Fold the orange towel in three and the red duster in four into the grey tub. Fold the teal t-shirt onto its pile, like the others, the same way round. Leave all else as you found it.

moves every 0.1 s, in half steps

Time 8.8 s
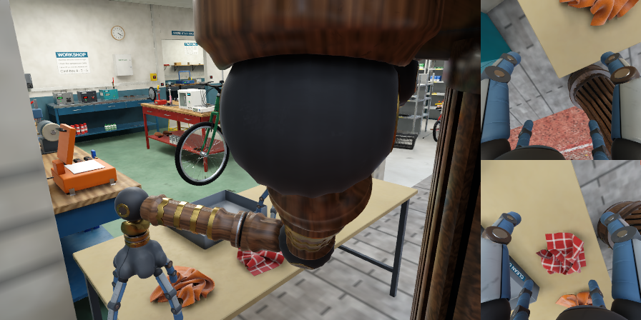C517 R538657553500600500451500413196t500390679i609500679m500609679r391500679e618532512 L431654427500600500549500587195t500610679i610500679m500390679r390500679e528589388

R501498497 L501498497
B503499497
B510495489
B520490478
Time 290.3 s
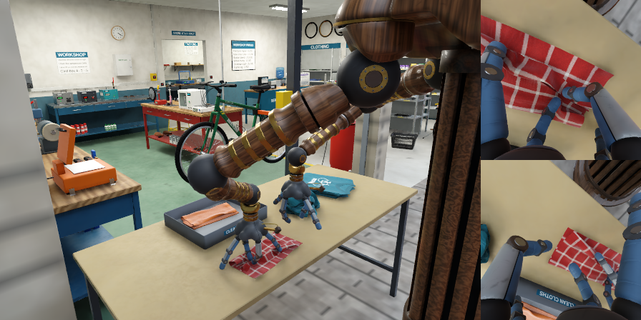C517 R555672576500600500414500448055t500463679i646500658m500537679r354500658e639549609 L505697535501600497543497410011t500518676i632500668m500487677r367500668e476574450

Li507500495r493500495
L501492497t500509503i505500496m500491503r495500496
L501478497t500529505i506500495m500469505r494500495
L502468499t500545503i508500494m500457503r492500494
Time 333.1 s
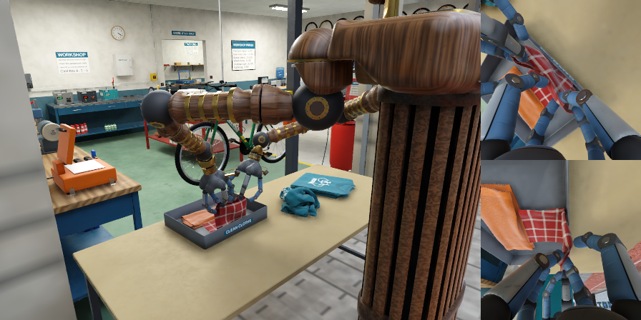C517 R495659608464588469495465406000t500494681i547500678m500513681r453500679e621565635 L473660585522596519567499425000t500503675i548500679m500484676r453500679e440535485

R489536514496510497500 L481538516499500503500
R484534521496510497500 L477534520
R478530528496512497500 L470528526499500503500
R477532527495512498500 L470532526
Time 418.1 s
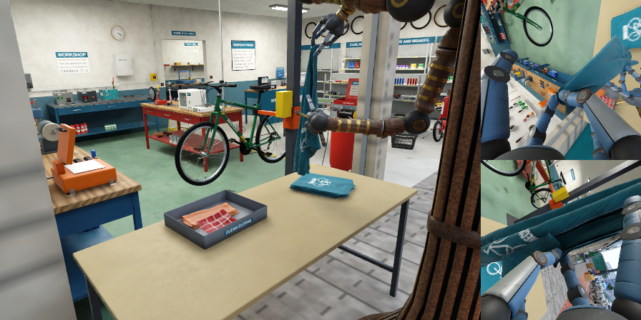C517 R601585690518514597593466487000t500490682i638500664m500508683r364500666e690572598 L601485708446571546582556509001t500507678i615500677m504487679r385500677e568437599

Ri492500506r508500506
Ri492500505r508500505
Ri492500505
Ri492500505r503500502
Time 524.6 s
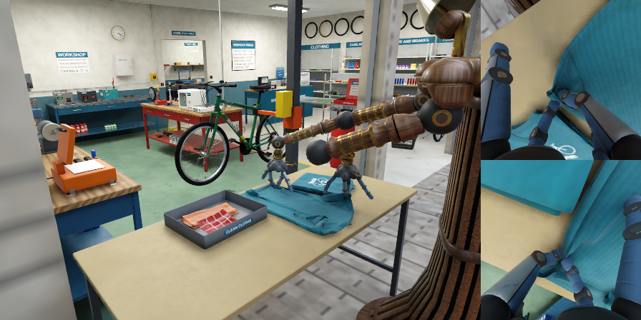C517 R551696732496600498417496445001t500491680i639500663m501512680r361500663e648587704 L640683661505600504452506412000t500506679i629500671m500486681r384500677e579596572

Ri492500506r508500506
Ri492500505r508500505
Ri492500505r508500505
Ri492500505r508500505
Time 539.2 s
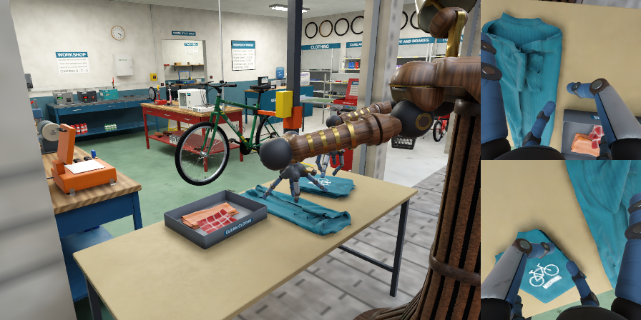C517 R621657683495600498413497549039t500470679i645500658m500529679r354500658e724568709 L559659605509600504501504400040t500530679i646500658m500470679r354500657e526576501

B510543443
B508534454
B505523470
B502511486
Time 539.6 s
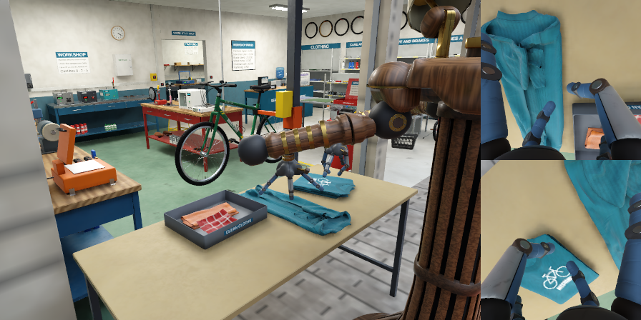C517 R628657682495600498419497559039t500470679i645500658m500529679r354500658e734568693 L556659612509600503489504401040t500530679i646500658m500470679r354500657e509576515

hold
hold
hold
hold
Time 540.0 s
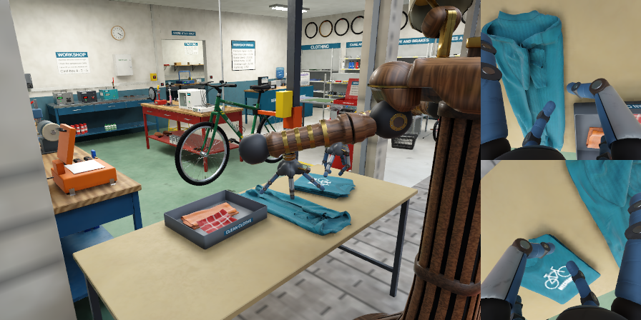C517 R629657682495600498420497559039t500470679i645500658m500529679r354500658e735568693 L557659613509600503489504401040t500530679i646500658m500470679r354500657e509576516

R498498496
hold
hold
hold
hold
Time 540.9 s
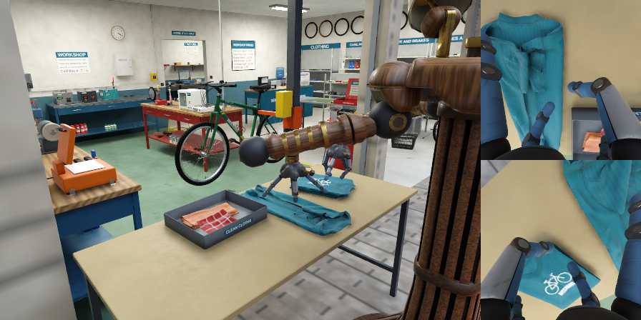C517 R629660674496600498421497561045t500468679i645500658m500533679r354500658e733571693 L561662609508600503495503400045t500533679i646500658m500468679r354500657e509578514

R502528414501506497500e471528501 L548526457497482504500e505522496
R504530413501506497500e467528501 L548526457497482504500
R503530416501506497500 L546526457497484504500
R502530414499504498500 L546526457497484504500
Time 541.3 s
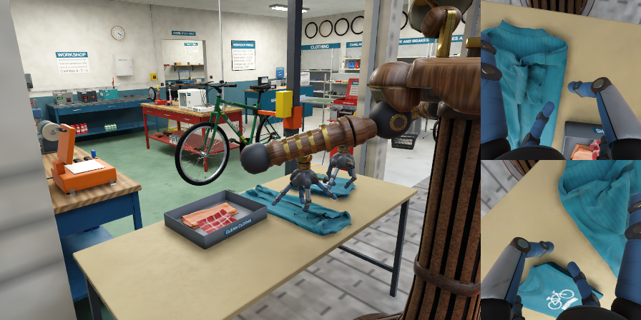C517 R629667655497600500424498565046t500467679i645500658m500533679r354500658e727578692 L572668599505600502509502400046t500533679i646500658m500467679r354500657e510584512

R504530413499504498500 L546526457497482504500
R505528415501506497500 L548526457497482504500
R504526422501506497500e456538493 L543524461497484504500
R503524429499504498500e461532493 L540522467499486503500
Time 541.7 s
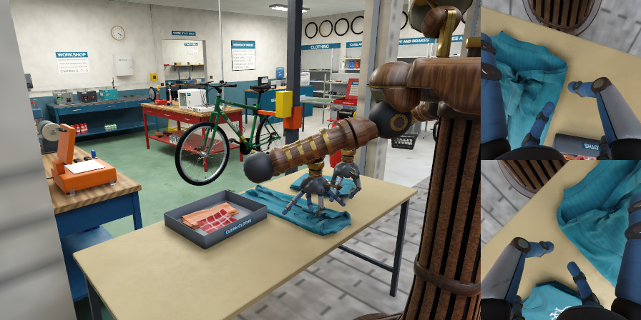C517 R630673637499600500427499568046t500467679i645500658m500533679r354500658e719588691 L581674590502600501522501403046t500533679i646500658m500467679r354500657e513592511

R503518447499502498500 L531516472499490503500
R504512462499502498500 L523510480499494503500
R501506479 L511504490498496501500
L505502496
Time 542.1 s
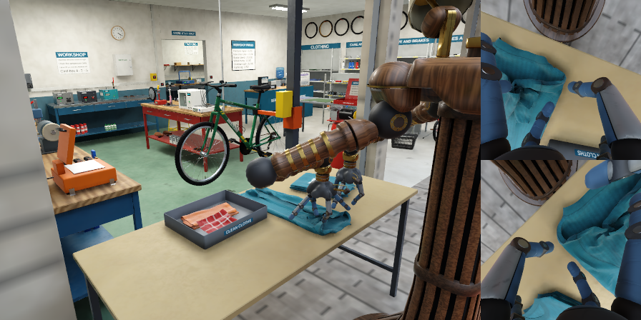C517 R630677628500600500428500569046t500467679i645500658m500533679r354500658e714593689 L586677586500600500528500404046t500533679i646500658m500467679r354500657e515596511

hold
R502498499
R501500497t500497500m500502500 L502500499t500503500m500497500
R498508492501504502500t500494500m500505500 L508508498t500505500m500494500
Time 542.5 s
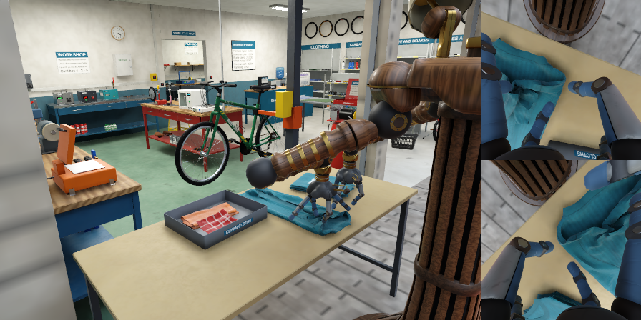C517 R630677628500600500428500569048t500466679i645500658m500534679r354500658e714593689 L586677586500600500528500404049t500534679i646500658m500466679r354500657e515596511

R497518486501508502500t500495500 L514518497t500505500m500495500
R497530484500510500500 L517528498e506512513
R497538484502510499500 L515536499
R497540488502508499500 L513542498
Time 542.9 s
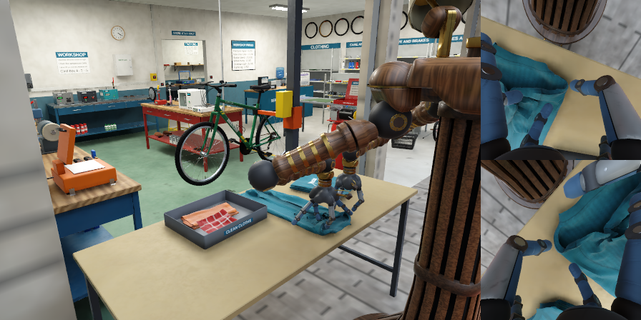C517 R629684625500600500433500575056t500462679i645500658m500538679r354500658e712599687 L590684586500600500528500404057t500538679i646500658m500462679r354500657e517599513

R499540494 L509542500
R500538496 L504538500
R501534497 L502534499
R501528497e499506498 L502528499
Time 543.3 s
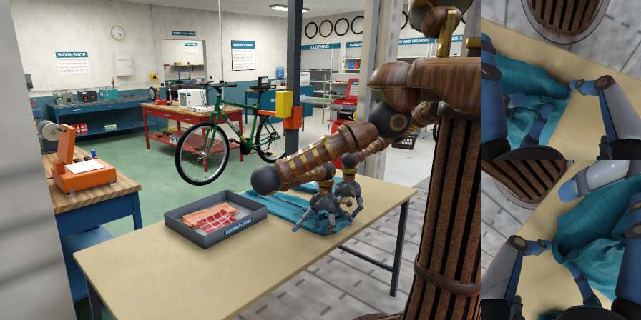C517 R629693625500600500434500575056t500462679i645500658m500538679r354500658e712603684 L590693586500600500528500404057t500538679i646500658m500462679r354500657e519603513

R501520497 L502520499
L502510499
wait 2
R502500499 L501498497
hold
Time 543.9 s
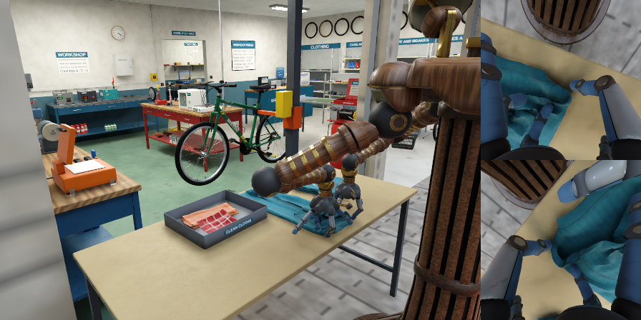C517 R629695624500600500434500575056t500462679i645500658m500538679r354500658e711604684 L590695586500600500528500404056t500538679i646500658m500462679r354500657e519605513

hold
hold
Rt500505500m500495500 Lt500495500m500505500
hold
Rt500505500m500494500 Lt500495500m500505500
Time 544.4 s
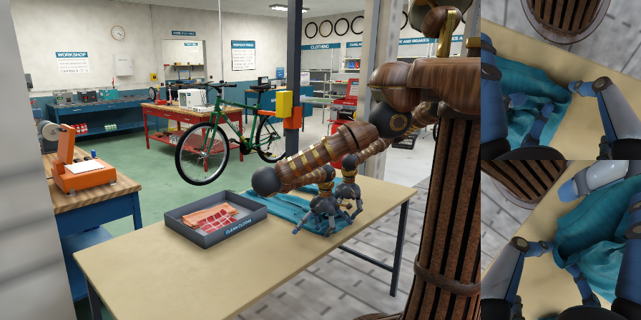C517 R629695624500600500434500575049t500466679i645500658m500534679r354500658e711604684 L590695586500600500528500404049t500534679i646500658m500466679r354500657e519605513

Rt500505500m500494500 Lt500495500m500505500
Rt500505500m500494500 Lt500495500m500505500
Rt500505500m500494500 Lt500495500m500505500
Rt500505500m500494499 Lt500495500m500506500
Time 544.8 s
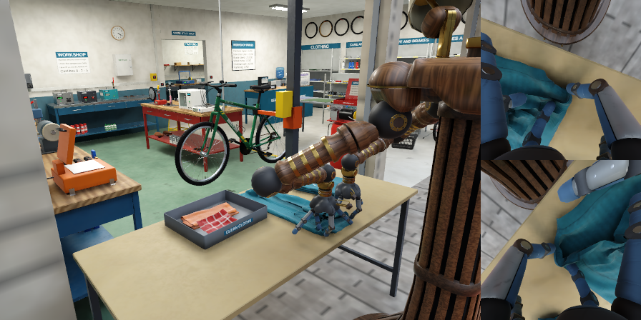C517 R629695624500600500434500575037t500472679i645500658m500528680r354500658e711604684 L590695586500600500528500404038t500528679i646500658m500471679r354500657e519605513

Rt500505500m500494499 Lt500495500m500506500
Rt500505500m500494500 Lt500495500m500506500
Rt500505500m500495500 Lt500495500m500506500
Rt500505500m500494500 Lt500495500m500507500
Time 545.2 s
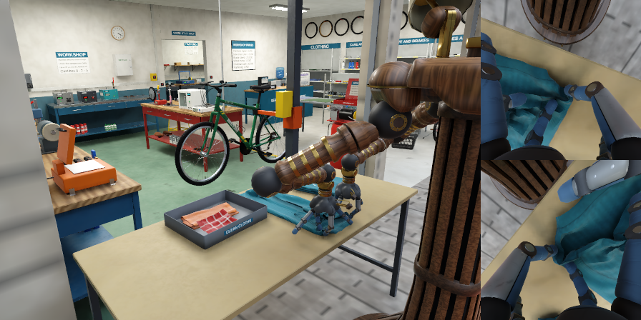C517 R629695624500600500434500575025t500478679i645500658m500522680r354500658e711604684 L590695586500600500528500404025t500522679i646500658m500477680r354500657e519605513

Rt500505500m500493499 Lt500494500m500507499
Rt500505500m500494499 Lt500494500m500507499
Rt500505500m500493499 Lt500494500m500507499
Rt500506500m500494500 Lt500494499m500506499
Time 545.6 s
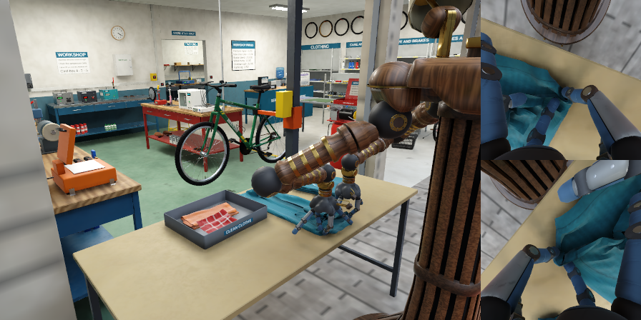C517 R629695624500600500434500575013t500484679i645500658m500517679r354500658e711604684 L590695586500600500528500404012t500515679i646500658m500483680r354500657e519605513

Rt500506500m500494500 Lt500494499m500507499
Rt500506499m500493499 Lt500494499m500507499
Rt500507499m500492499 Lt500495500m500507499
Rt500507499m500492499 Lt500494500m500508499
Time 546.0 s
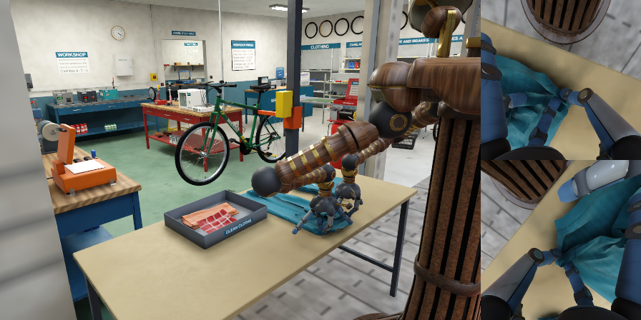C517 R629695624500600500434500575004t500489680i645500658m500512681r354500658e711604684 L590695586500600500528500404005t500511680i646500658m500487681r354500657e519605513

Rt500507499m500492500 Lt500493499m500503498
Rt500509495m500487493r501500501 Lt500491495m500513493r501500501
Rt500522487i495500504m500468481r506500505 Lt500479487i496500503m500531481r506500505
Rt500532477i492500506m500454466r508500506 Lt500471479i493500506m500545467r507500506
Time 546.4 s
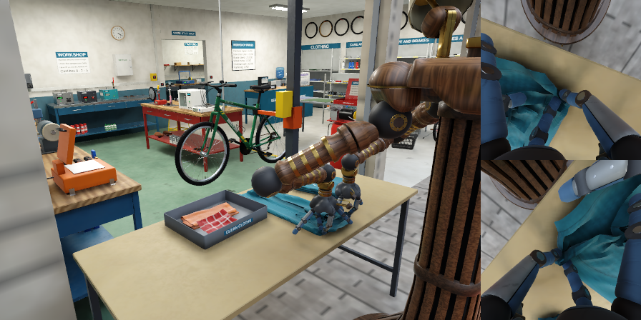C517 R629695625500600501434500575001t500490681i643500660m500511682r357500660e711604684 L590695586500600500528500404001t500509680i643500660m500488681r357500660e519605513

Rt500535475i492500506m500450461r508500506 Lt500468476i492500507m500547462r508500506
Ri492500506r508500506 Li492500506r508500506
Ri492500505r508500505 Lt500467476i492500506r508500506
Ri492500505r508500505 Li492500506r508500505
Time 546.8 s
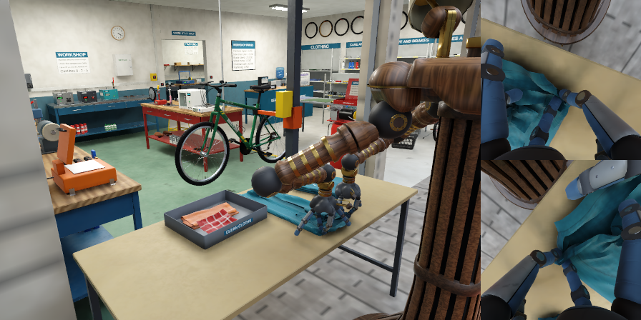C517 R629695625500600501434500575000t500489681i633500667m500509682r368500667e711604684 L590695586500600500528500404001t500509680i634500667m500488681r366500667e519605513

Ri492500505r508500505 Li492500505r508500505
Ri494500504r507500504 Li493500505r508500505
Ri494500504r507500504 Li497500502r508500505
Ri494500504r507500504 Li497500502r509500505
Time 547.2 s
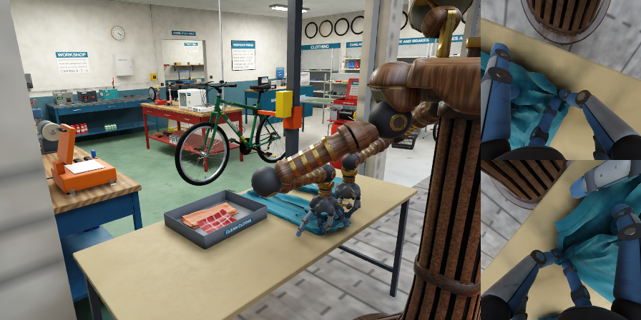C517 R629695625500600501434500575000t500489681i625500672m500509682r376500672e711604684 L590695586500600500528500404001t500509680i628500672m500488681r376500673e519605513

Ri493500504r506500503 Li501500499r508500504
Ri493500504r506500503
Ri493500503r505500503 Lr504500502
Rr504500502 Lr503500501
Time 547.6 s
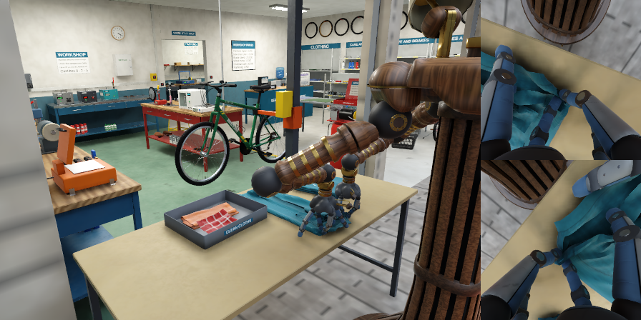C517 R629695625500600501434500575000t500489681i617500676m500509682r383500676e711604684 L590695586500600500528500404001t500509680i624500674m500488681r383500677e519605513

hold
hold
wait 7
R502486499496500500500 L501484497501502497500
R502468499492500502500 L501468497499502494500
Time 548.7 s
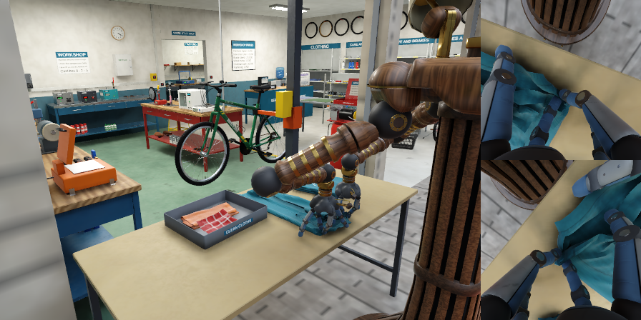C517 R629693625500600499434501575000t500489681i615500677m500509682r385500677e712603684 L590694586501600500528500404001t500509680i624500674m500488681r385500677e519604512

R503450501487500502500 L500452496498500487500
R504438503485500501500 L502440495499498485500e484470477
R504434503485500501500 L502434495499500485500
R504436500485500501500 L502434495497500486500
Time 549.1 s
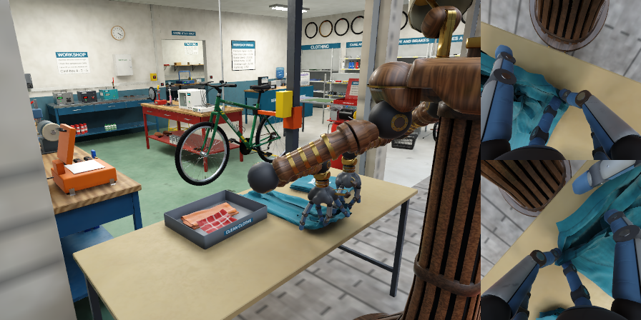C517 R629681625499599489434507575000t500489681i615500677m500509682r385500677e718598686 L591681585511599500528497404001t500509680i624500674m500488681r385500677e516598507

R506436499486500498500e517470512 L502436495497500486500
R506436499486500498500e512468512 L504436494497500486500
R508436498487500497500 L505436496497500488500
R511436495487500497500 L505436496497500488500
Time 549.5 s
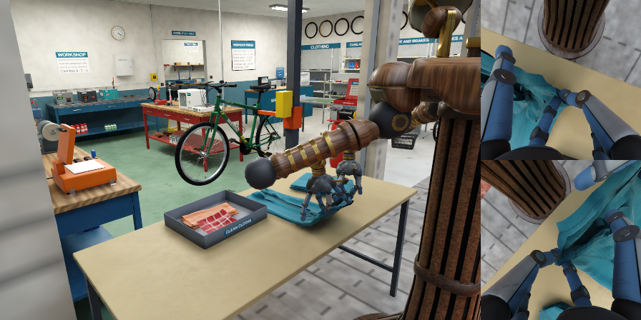C517 R631666624499598479434515574000t500489681i615500677m500509682r385500677e722592689 L591667584521598498527492404001t500509680i624500674m500488681r385500677e513593504

R513436494487500500500 L506436495497500488500
R513438494487500500500 L508438494497500488500
R513438494487498497500t500536474 L508438494496502487500
R513438494487498497500 L506438495497502486500e493478495
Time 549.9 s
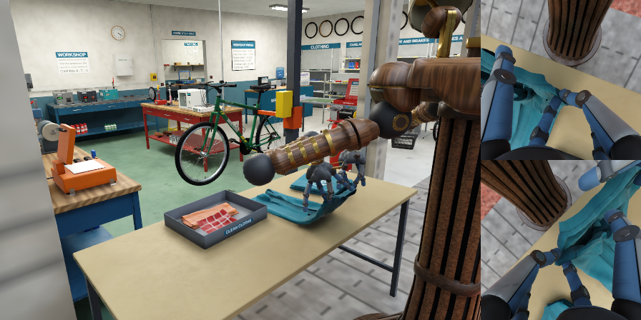C517 R633652623500595470434523571000t500489681i615500677m500509682r385500677e727588690 L593652583530595496526487404001t500509680i624500674m500488681r385500677e512589502

R511436495486500498500 L505436496498500487500
R511436495486500498500e513478505 L507436496497500488500
R511436495490500498500e505476506 L509436496497500488500
R509438496492500497500e502476508 L506438495497500490500
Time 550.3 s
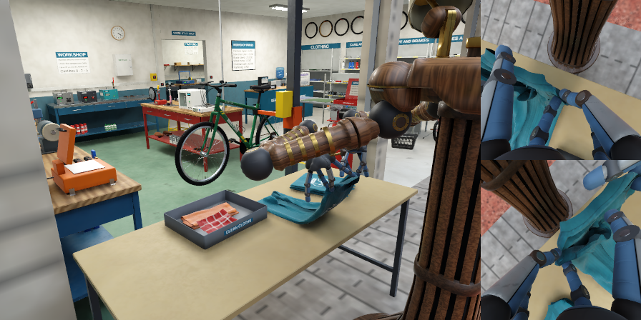C517 R635638622501592462434529569000t500489681i615500677m501509682r385500677e730583691 L595638583538592494525484404001t500509680i624500674m500489681r385500677e510584501

R508438494490500498500e504476507 L505438496496500493500
R509436496491500500500 L507436496496500493500
R509436496493500499500 L507436496498500492500
R509436496492498497500 L506436495498502492500
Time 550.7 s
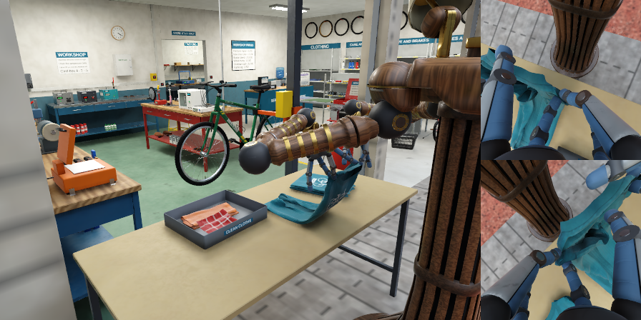C517 R637624621501590456435534568000t500489681i615500677m501509682r385500677e731577692 L596624582543590493524481405001t500509680i624500674m500489681r385500677e509579502

R507436496492498497500 L506436495496502493500
R505436497493500499500 L507438496496500493500
R507442496493500499500 L505442497498500492500e495474507
R507448496493500499500 L505448497499500494500
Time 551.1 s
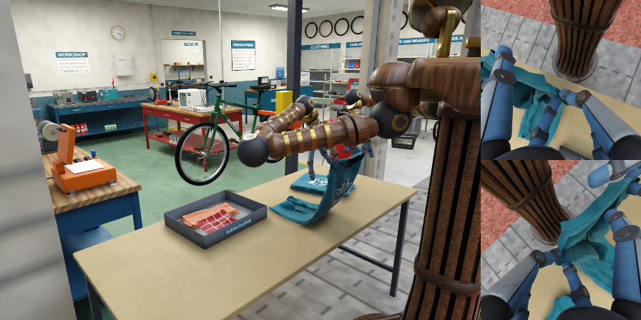C517 R639610620502588452434538565000t500489681i615500677m501509682r385500677e731572693 L597610581548588491522478405001t500509680i624500674m500489681r385500677e507573503

R505460496495500498500 L505460497498500496500
R503472496 L503472496498500496500
R501486497497500499500 L503484496
R501494497
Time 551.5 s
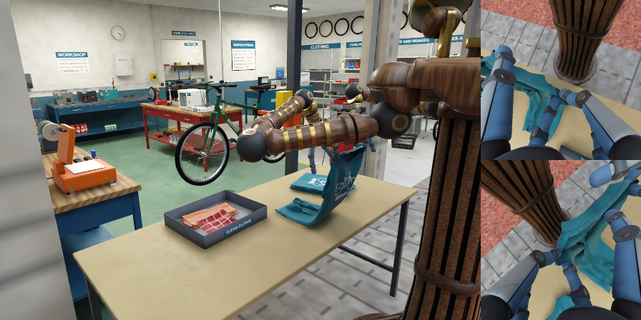C517 R639603620503586450435540565000t500489682i615500677m501509682r385500677e730569694 L597603581549586491522477405001t500509680i624500674m500489681r385500677e507570504

hold
hold
hold
hold
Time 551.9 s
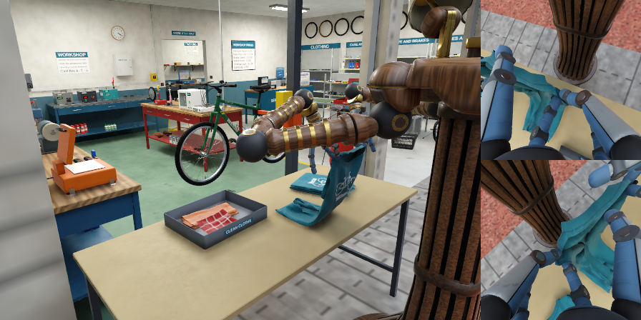C517 R639603620503586449435540564000t500489682i615500677m501509682r385500677e730569694 L598603581550586491522477405001t500509680i624500674m500489681r385500677e507570504

Li507500496r504500500
Lr514500505
Li506500496r518500506
Li506500495r518500505
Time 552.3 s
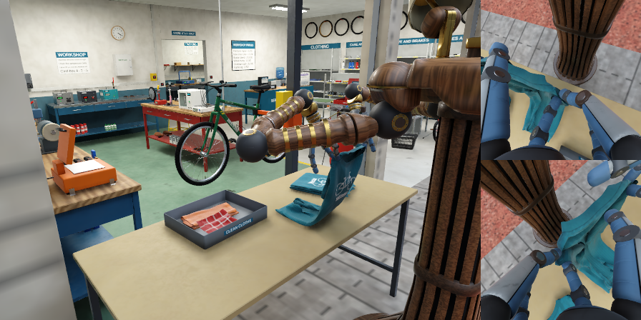C517 R639603620503586449435540564000t500489682i615500677m501509682r385500677e730569694 L598603581550586491522477405001t500509680i630500670m500489681r396500681e507570504

Li506500495r518500504
Li506500495r518500503
Li506500495r518500502
Li505500495r518500501
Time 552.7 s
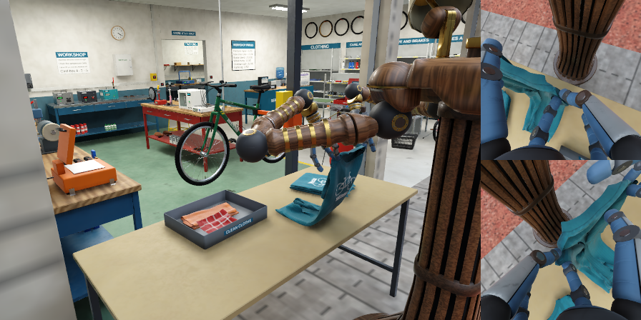C517 R639603620503586449435540564000t500489682i615500677m501509682r385500677e730569694 L598603581550586491522477405001t500509680i636500665m500489681r418500685e507570504

Li505500495r518500501
Lr518500500
Li501500498r516500499
Li499500500r512500498
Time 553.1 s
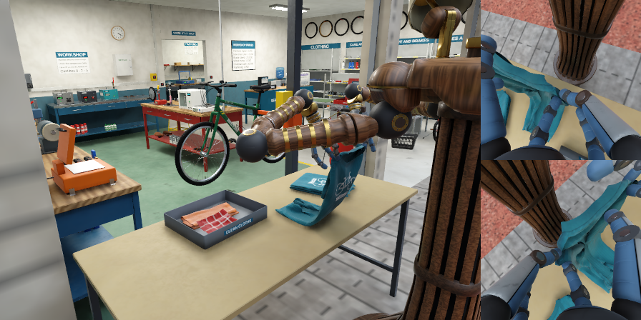C517 R639603620503586449435540564000t500489682i615500677m501509682r385500677e730569694 L598603581550586491522477405001t500509680i641500661m500489681r439500685e507570504

Lr508500498
Lr506500498
Ri511500494r504500501 Lr506500497
Ri512500493r517500506 Lr505500497
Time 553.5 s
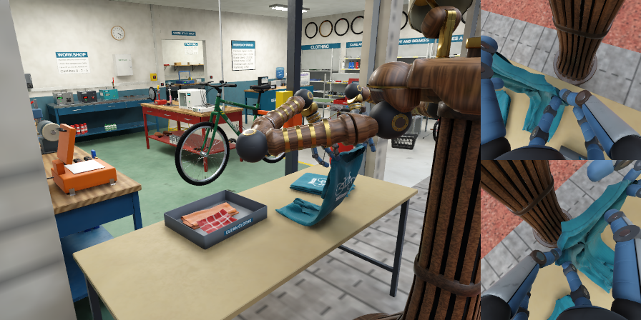C517 R639603620503586449435540564000t500489682i617500676m501509682r386500677e730569694 L598603581550586491522477405001t500509680i639500661m500489681r449500683e507570504

Ri512500493r518500506 Lr505500497
Ri511500492r518500505 Lr504500498
Ri511500492r518500504
Ri511500492r518500503
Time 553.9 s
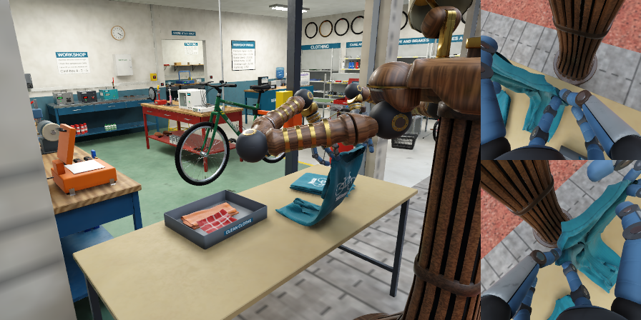C517 R639603620503586449435540564000t500489682i632500666m501509682r407500683e730569694 L598603581550586491522477405001t500509680i639500661m500489681r454500680e507570504

Rr518500502
Rr518500501
Rr518500500
Rr518500500
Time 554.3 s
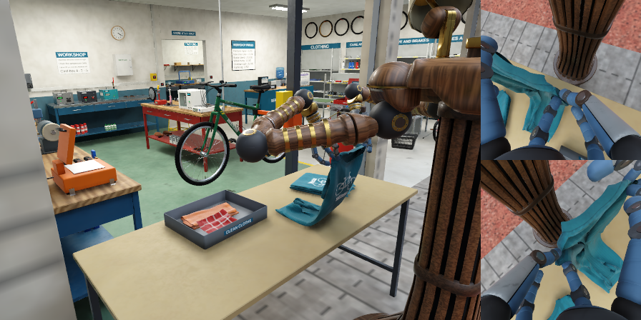C517 R639603620503586449435540564000t500489682i639500661m501509682r429500686e730569694 L598603581550586491522477405001t500509680i639500661m500489681r454500679e507570504

Rr516500499
Rr512500498
Rr508500498
Rr506500498
